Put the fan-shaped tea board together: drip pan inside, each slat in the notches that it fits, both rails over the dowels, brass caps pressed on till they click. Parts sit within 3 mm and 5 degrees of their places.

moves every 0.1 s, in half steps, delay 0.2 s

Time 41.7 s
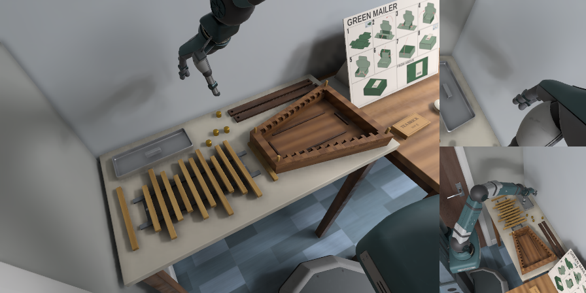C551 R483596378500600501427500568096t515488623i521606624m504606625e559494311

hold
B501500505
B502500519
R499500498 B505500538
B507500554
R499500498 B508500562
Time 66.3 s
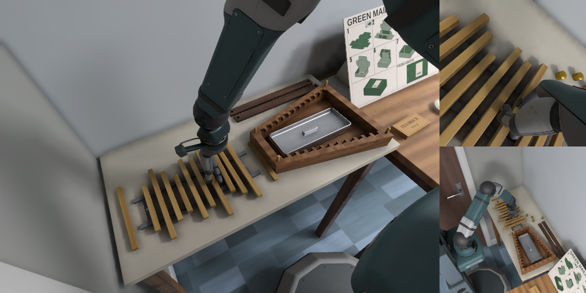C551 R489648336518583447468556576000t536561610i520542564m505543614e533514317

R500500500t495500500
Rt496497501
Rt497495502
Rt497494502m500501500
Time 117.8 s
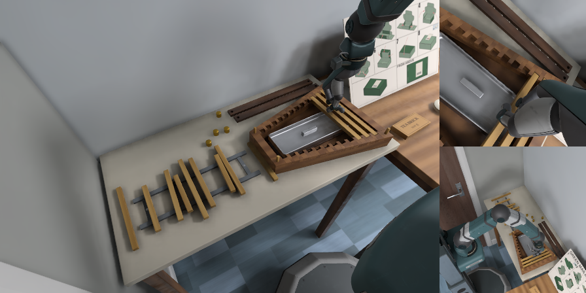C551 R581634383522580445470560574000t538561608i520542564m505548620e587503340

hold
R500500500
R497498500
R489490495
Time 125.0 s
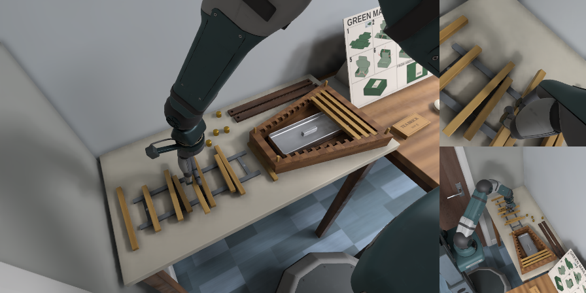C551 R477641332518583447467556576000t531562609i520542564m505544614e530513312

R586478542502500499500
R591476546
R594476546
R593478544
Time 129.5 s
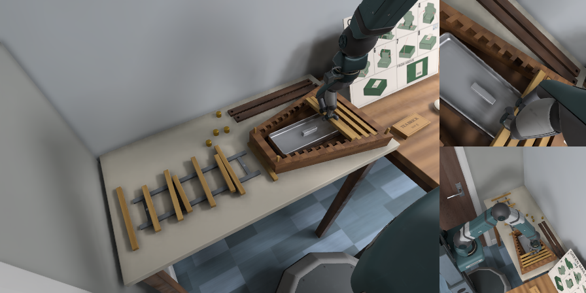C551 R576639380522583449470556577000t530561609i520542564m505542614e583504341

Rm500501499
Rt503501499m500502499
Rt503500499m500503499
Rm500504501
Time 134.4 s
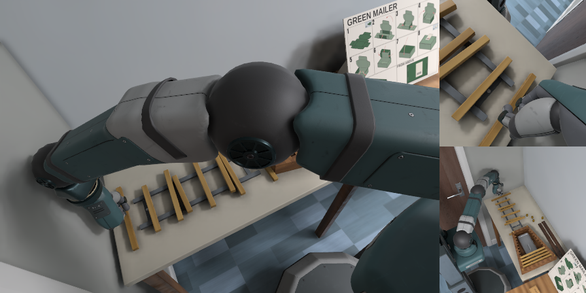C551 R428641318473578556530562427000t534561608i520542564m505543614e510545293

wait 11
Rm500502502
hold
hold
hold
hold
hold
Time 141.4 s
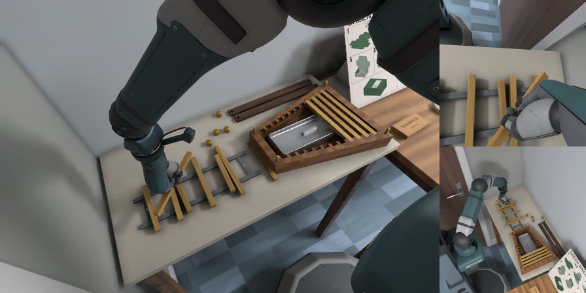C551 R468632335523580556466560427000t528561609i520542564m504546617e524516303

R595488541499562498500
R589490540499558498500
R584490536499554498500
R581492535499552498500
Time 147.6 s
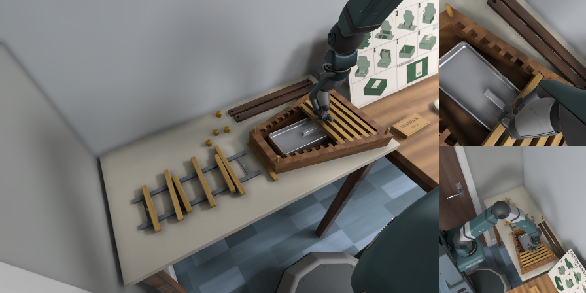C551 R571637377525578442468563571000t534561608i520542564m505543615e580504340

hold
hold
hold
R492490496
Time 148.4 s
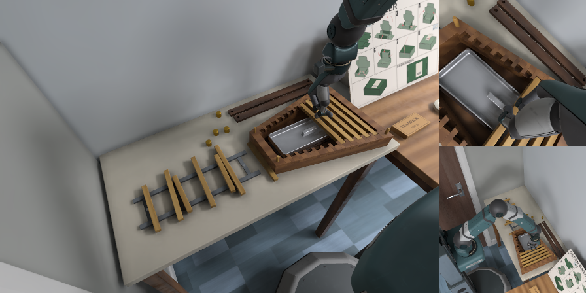C551 R568632376525578443468563571000t534561608i520542564m505543615e579501337

R415500460503502500500
R409500459503502500500
R410500456503502500500
R407500456504502502500
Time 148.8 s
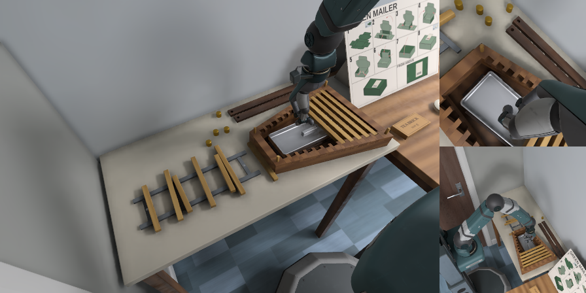C551 R552631368524579444469561573000t534561608i520542564m505543615e571499333

R407500456
R408502457502502503500
R409504459502502503500
R412510459502502503500
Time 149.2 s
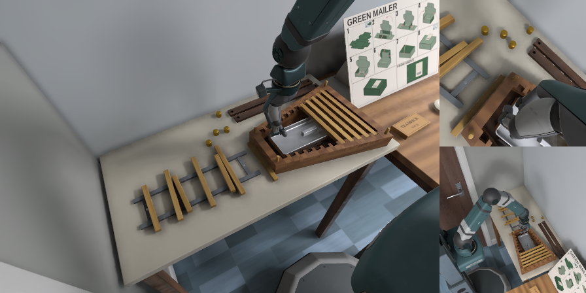C551 R532632359523581446469559574000t534561608i520542564m505543615e561499327

R419516459502502503500
R431520465
R442522473
R451522476501500502500
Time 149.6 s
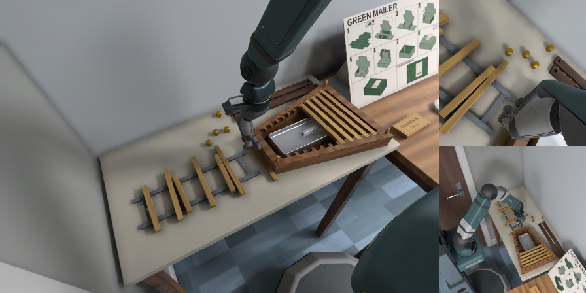C551 R514634351520582447468557576000t534561608i520542564m505543615e551501322

R456518480
R467514484501502502500
R477508489
R489504495
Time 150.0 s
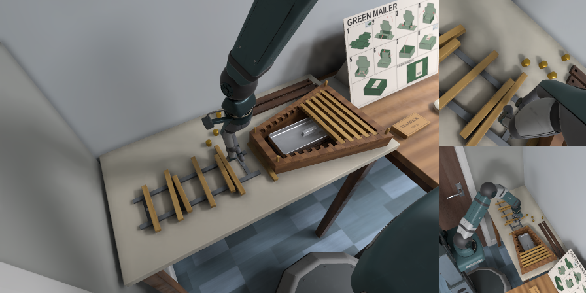C551 R504638346520582447468557576000t534561608i520542564m505543615e544505321

R496500498
hold
hold
Rm500504504
hold
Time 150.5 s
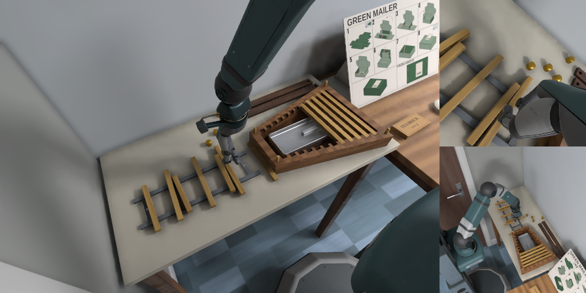C551 R502639345519583447468556576000t534561608i520542564m505543615e542506320

hold
Rm500502502
hold
hold
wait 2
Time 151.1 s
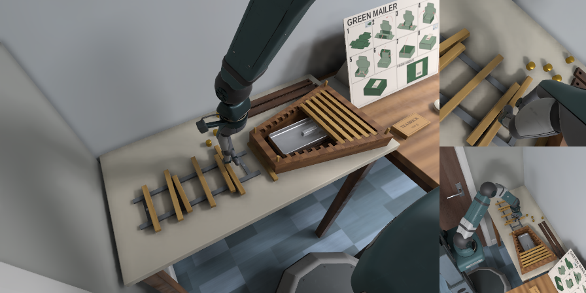C551 R502639345519583447468556576000t534561608i520542564m505548620e542506320

hold
R487506495498496497500
R476512490497494495500
R473514490497494495500
R477512492497496495500
R484510494
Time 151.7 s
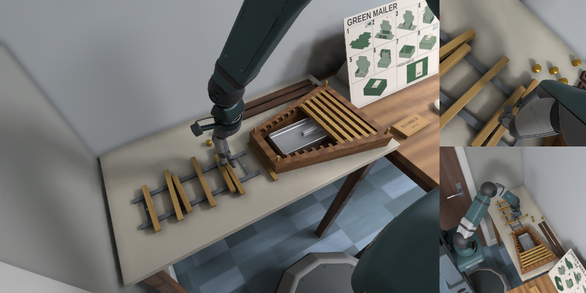C551 R499641343522581446467558574000t534561608i520542564m505548620e540508320

R492510496499498498500
R497510500
R500512500
R505510504
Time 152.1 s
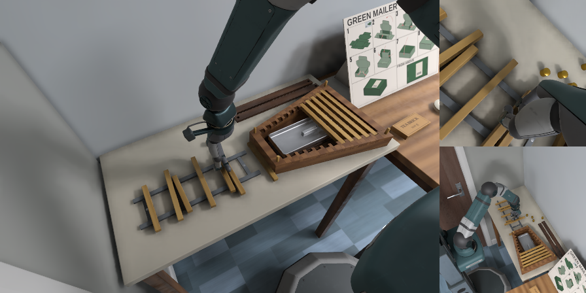C551 R496643342525580445467560573000t534561608i520542564m505548620e537512320

R511506505
R515502504m500504503
R515496504m500507505
R510482503m499510505
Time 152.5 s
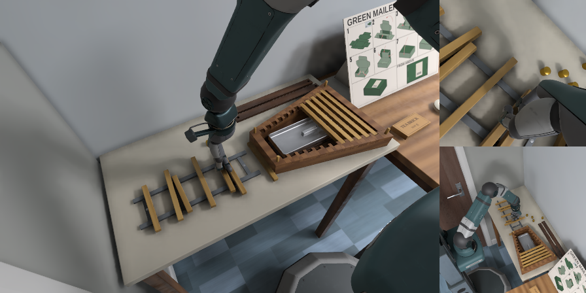C551 R497644343525580445467560573000t534561608i520542564m505545618e537512321

R504470502m499509504
R500466500m500502500
R500472500m500496498
Rm500494497
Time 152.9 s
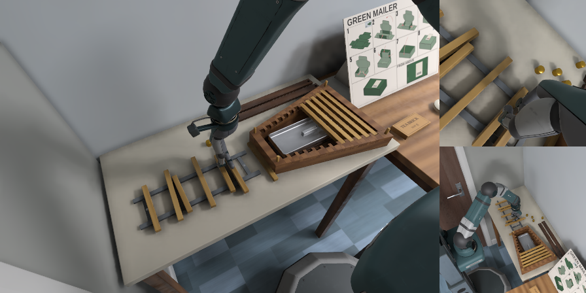C551 R498640344525580445467560573000t534561608i520542564m504555623e539510320

R500496500m500495498
hold
hold
Rm501496496
hold
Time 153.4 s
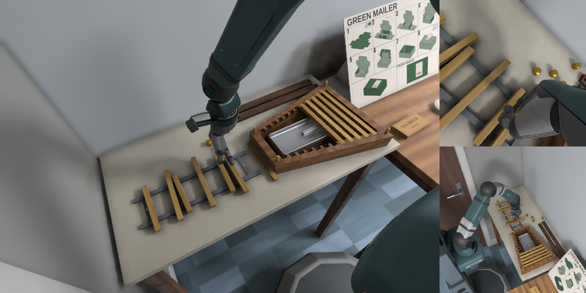C551 R498637344525580445467560573000t534561608i520542564m504548620e540508319

Rm500497496
Rm500498497
hold
hold
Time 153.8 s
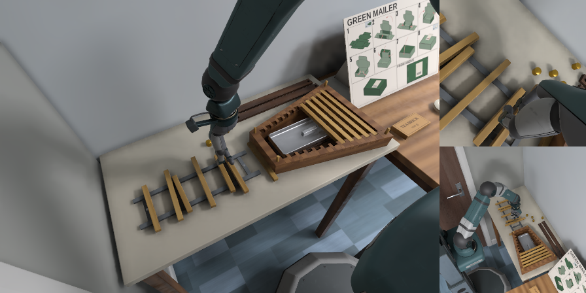C551 R498637343525580445467560573000t534561608i520542564m505544615e540508319

Rm500499499
hold
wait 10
R511506505502504503500
R521514509503508505500
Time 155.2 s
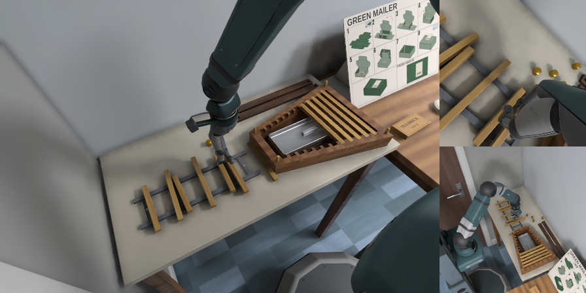C551 R498637343525580445467560573000t534561608i520542564m505543614e540508319

R527522510503510505500
R523526508503508505500
R513526505
R507524503501502502500
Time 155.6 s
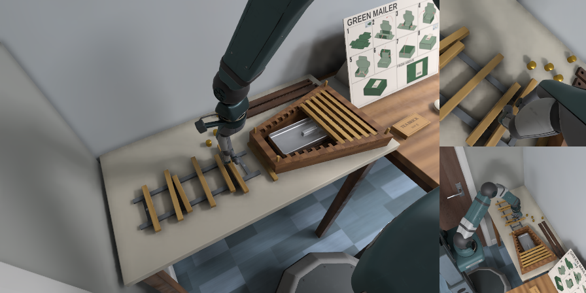C551 R503641345519582446469557576000t534561608i520542564m505543614e541508321

R502522503
R501520502
R500518500
R499514498t501500500
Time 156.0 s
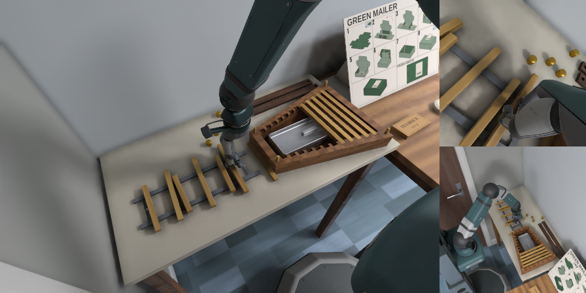C551 R503646346518582446470556577000t534561608i520542564m505543614e540511323

R499508498t502500499
hold
Rm500501501
Rt501500500
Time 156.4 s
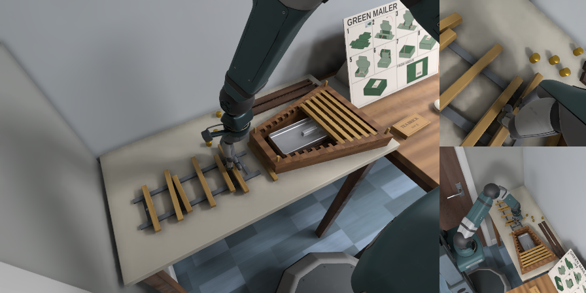C551 R503648346518583446470556577000t535561608i520542564m505543614e539512323

Rt491501501
hold
Rt491501501m500499499
Rt492501500
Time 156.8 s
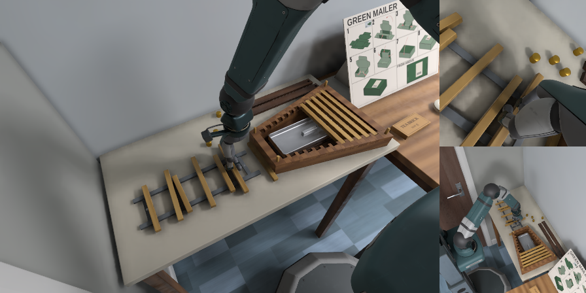C551 R503648346518583446470556577000t532561608i520542564m505543614e539512323

hold
Rm500498498
Rt492502499
hold
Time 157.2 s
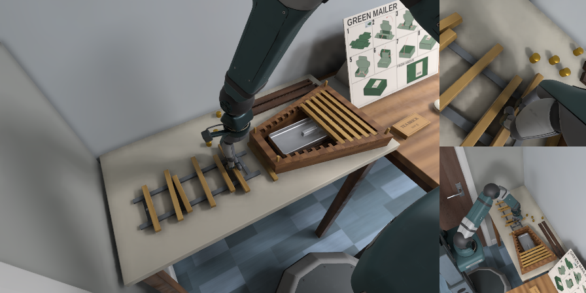C551 R503648346518583446470556577000t530561609i520542564m505543614e539512323

Rm500498499
hold
hold
R500490500
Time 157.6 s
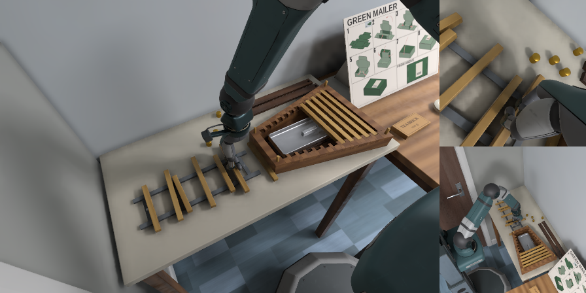C551 R503648346518583447470556577000t529561608i520542564m505543614e539512323

R500480500
R503468500
R507460503
R516456508
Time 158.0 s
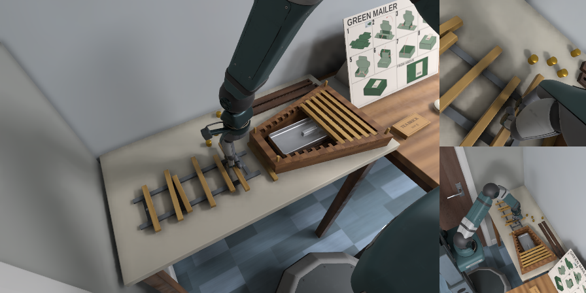C551 R503645346518583446470556577000t530561608i520542564m505543614e540511323

R529454514500498500500
R547454521
R560456529
R571466535499498498500
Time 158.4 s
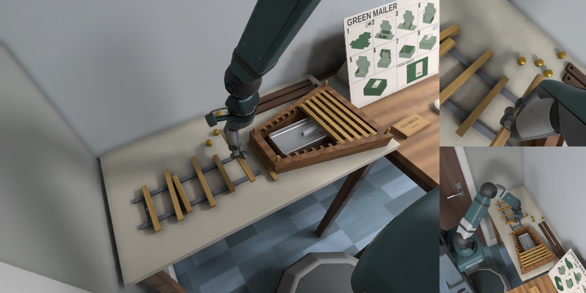C551 R508636348518583447469556577000t530561608i520542564m505543614e545504321

R580478537
R588490541502498499500
R596498545502498499500
R601500546
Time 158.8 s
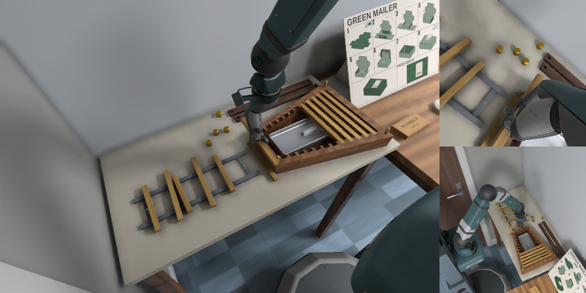C551 R523630355519583447469556577000t530561608i520542564m505543614e555498322

R601500549500496497500
R600500547
R596500545
R585500540
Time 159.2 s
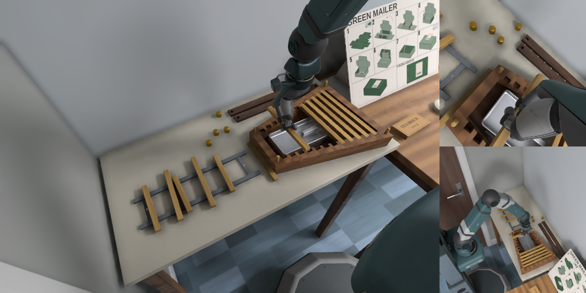C551 R544630365521583448468556577000t530561608i520542564m505543614e566496327

R570502533500498500500
R553512523
R537524518500498500500
R520528511
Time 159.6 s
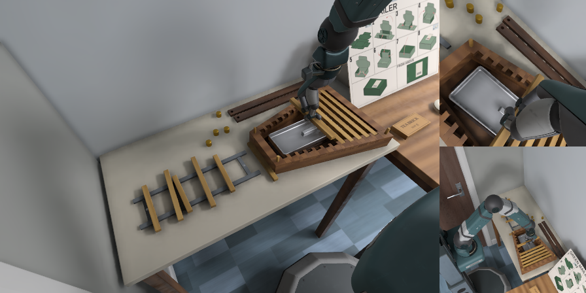C551 R562631373522583449468556576000t530561608i520542564m505543614e576497333

R508526504
R502516499
hold
hold
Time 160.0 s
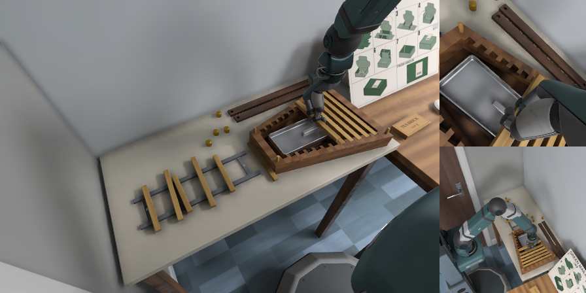C551 R565636374523583448468556576000t530561608i520542564m505543614e577500336

hold
R498502501503502500500
R500506503506502501500
R501510502
R500512500503502500500
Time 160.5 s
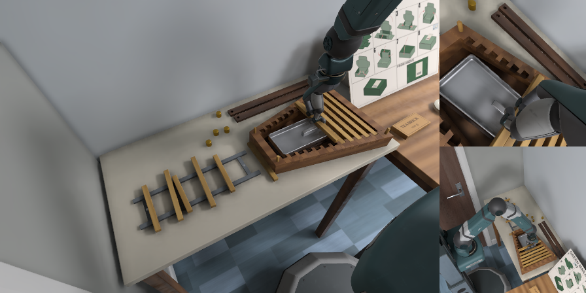C551 R564636375522584450468555578000t530561608i520542564m505543614e577501336

R500510500
hold
R500500500
hold
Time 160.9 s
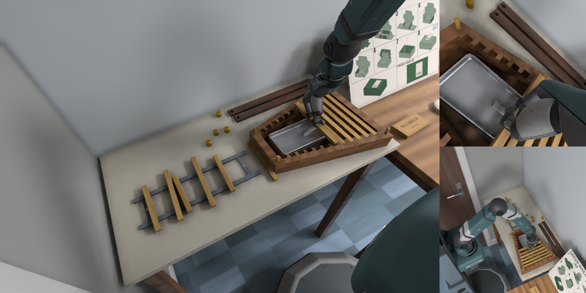C551 R564638375521584451469554578000t530561608i520542564m505543614e577502337

hold
R500502500
R500506500
R502506499
hold
R500502497497498500500
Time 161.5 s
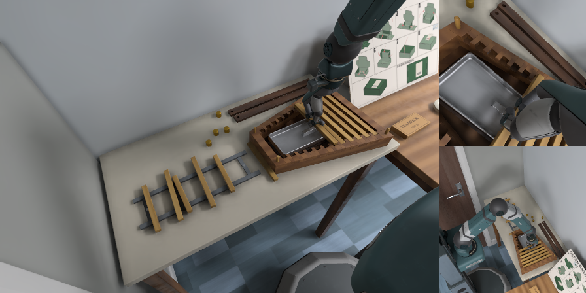C551 R564639375521584451469554578000t530561608i520542564m505543614e577502337

R500502500496498498500
R501502502497500500500
R501500502497502500500
R503500500
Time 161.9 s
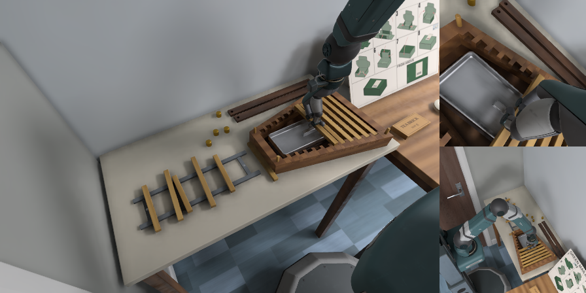C551 R565640375522583450468555577000t530561608i520542564m505543614e577503338

R503500500500500500500
hold
hold
Rt502501499
